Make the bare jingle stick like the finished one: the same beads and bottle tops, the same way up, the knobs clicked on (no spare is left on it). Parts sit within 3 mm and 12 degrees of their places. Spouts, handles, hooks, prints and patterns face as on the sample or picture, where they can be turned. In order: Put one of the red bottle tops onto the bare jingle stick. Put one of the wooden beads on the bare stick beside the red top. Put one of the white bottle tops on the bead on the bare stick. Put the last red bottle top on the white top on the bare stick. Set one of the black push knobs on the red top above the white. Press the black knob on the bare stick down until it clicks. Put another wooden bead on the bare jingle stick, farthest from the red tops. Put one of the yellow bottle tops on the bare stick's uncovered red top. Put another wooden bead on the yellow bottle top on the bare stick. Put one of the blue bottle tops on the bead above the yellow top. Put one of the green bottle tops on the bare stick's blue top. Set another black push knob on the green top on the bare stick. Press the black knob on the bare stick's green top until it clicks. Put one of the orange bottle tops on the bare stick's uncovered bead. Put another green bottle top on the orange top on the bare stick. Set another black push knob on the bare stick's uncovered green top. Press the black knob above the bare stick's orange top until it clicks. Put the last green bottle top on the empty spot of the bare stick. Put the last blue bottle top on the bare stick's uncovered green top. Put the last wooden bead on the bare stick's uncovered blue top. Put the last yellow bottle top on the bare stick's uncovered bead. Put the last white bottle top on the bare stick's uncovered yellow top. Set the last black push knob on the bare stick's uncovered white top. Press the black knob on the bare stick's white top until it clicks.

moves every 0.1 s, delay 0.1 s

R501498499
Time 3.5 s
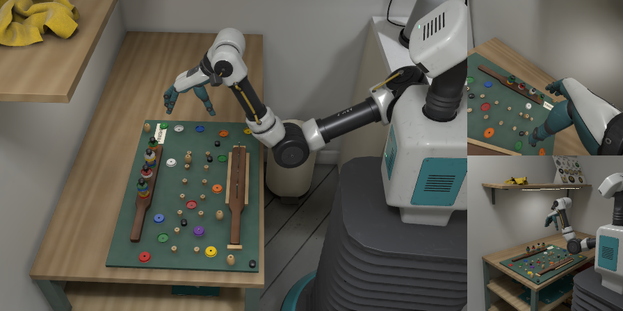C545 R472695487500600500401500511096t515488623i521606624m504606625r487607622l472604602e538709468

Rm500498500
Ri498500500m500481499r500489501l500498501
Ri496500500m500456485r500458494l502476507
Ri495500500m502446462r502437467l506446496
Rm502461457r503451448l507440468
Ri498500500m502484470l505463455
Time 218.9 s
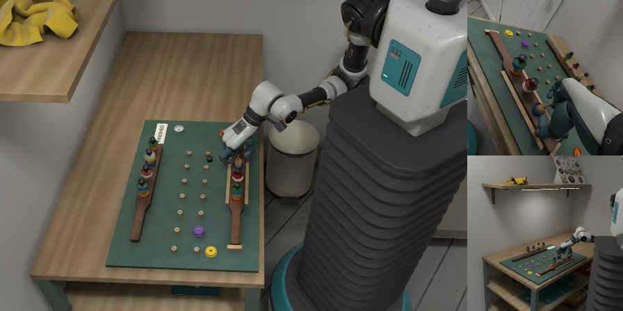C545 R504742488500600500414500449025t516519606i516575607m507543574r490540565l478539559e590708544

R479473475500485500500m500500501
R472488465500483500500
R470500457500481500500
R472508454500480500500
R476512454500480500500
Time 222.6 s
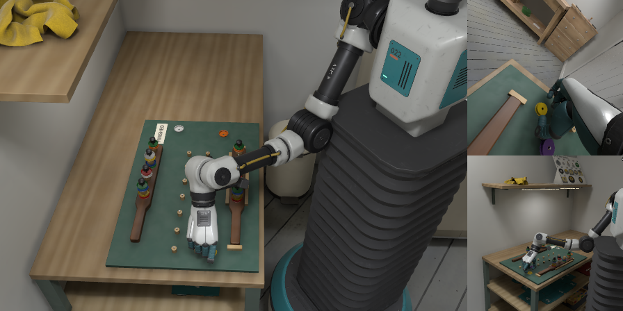C545 R486756416501600499502499400025t516520606i516575607m507543574r490540566l479539560e552703476

R501506500
R501503500
hold
hold
R502500499
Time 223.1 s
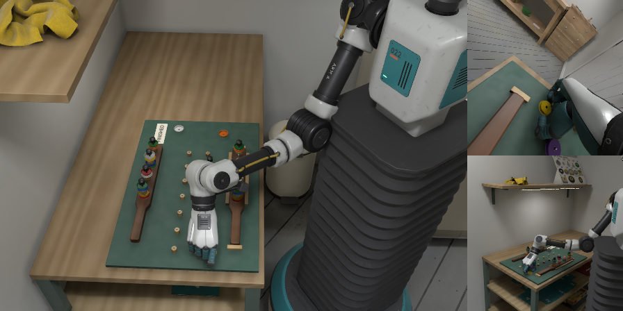C545 R486759416500600499502499400025t516519606i516575607m507543574r490540566l479539560e552703476

Ri500499501
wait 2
Rt501504500i501495500
hold
Ri500495500
Rt500502500i500495500
Rt500503500i500495500
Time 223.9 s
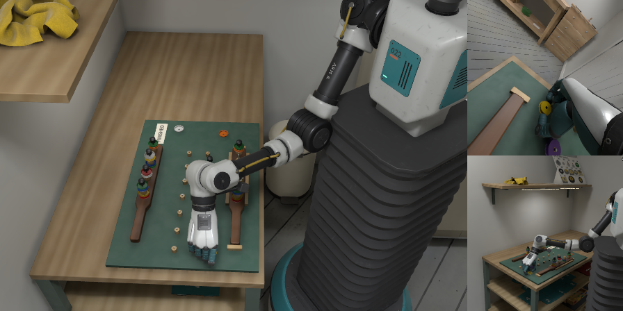C545 R486759416500600499502499400019t517522606i517569607m507543574r490540566l479539560e552703476

R501500500t500503500i500495500
Rt501504500i501496500
Rt501500500i500499500
Rt500503499i500498499m500500498r500500499l500500498
Ri500497499m500500497r500500497
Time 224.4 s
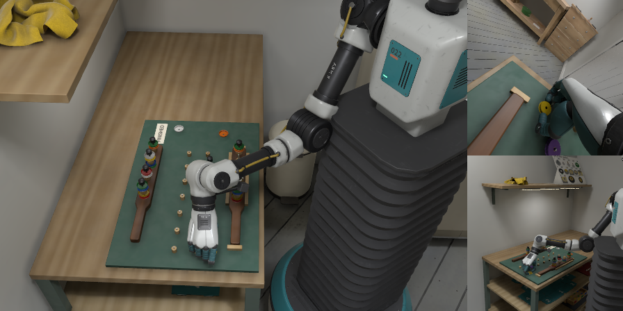C545 R486759416500600499502499400015t517524606i517565607m507543574r490540566l479539559e552703476

R501498501t500504499i501496499m500500497l501500497
R501494501m500500497r500500497
R500488507500502500500m500500497r500500497l501500498
R497481517500504501500m500500497r500500497l500500498
R495478531500507500500
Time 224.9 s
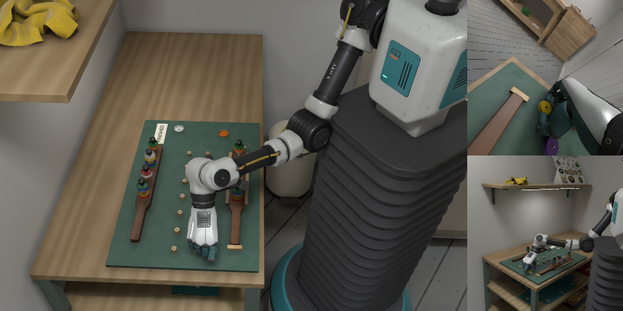C545 R485756418500600499500499400014t517525607i518566608m507544569r490540561l479539556e553704478

R494478543500509500500m500500497r500501498l500500498
R495479552500511500500
R498481555501512500500
R502483556501512500500m500501498r500501499l500501499
R506484555500513500500
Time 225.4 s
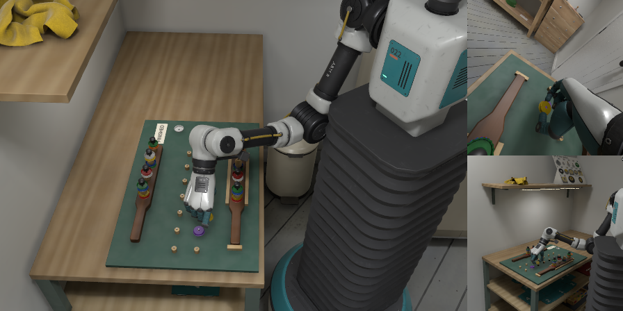C545 R483747442500600499482499402015t517525607i518566608m507544566r490541559l479540553e557711497

R511485555500514500500
R515486554500514500500r499501499l500501499
R519486553501513500500
R524487552501513500500
R528487549500513499500
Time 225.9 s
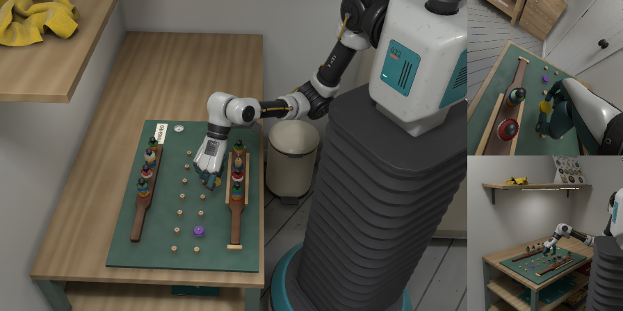C545 R490740468499600500461499408015t517526607i518566608m507545564r490542558l478541552e565711528

R531489547500512499500
R531490541500510500500
R529492534500508500500
R524496524500506500500
R517500515500504499500
